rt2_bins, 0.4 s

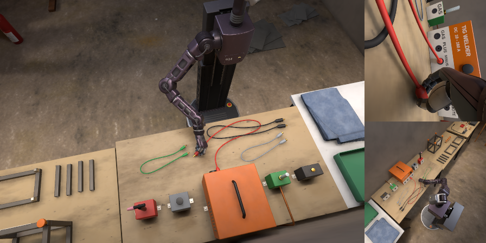R 517 -291 866, 37 -47 -80, 87 48 12, 17, tips 12 26 104, 20 55 105, 5 55 105, -8 34 53, -18 33 48. Base. Camera 907 -430 2123, -43 6 -90, 20 98 -3

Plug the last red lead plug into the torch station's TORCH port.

0 128 126 150 125 131 130 250 128 128 128 128 127 128 128 128 128 128 128 126 128 128 126 128 128 128
